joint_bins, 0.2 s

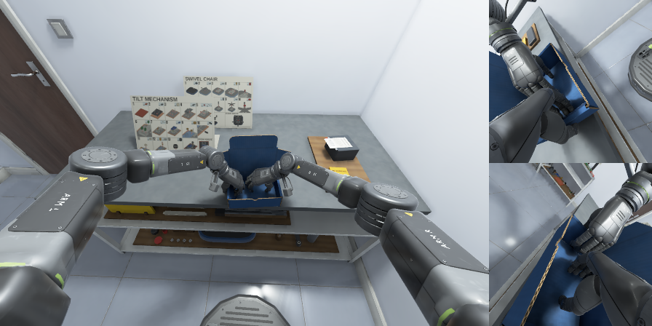R joints 64 14 -88 47 -69 44 101, 560 -30 778, 17 2 -98, 0 100 2, 51, tips 15 16 124, 21 80 125, 4 85 125, -13 86 122, -27 88 109. L joints 76 22 -108 65 -80 44 134, 526 98 794, 6 26 -96, -15 96 25, 24, tips 15 -35 124, 21 -74 125, 4 -74 125, -13 -71 121, -27 -70 109. Torso joints 346. Base. Head 4 45. Camera 75 5 1440, 70 4 -71, 6 -100 0

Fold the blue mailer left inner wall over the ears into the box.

128 128 128 128 128 128 128 177 128 125 128 127 131 129 128 128 128 128 128 128 128 128 128 128 128 128 128 128 128 128 24 128 126 128 128 128 128 128 129 128 128 127 128 128 128 128 128 128 128 128 128 128
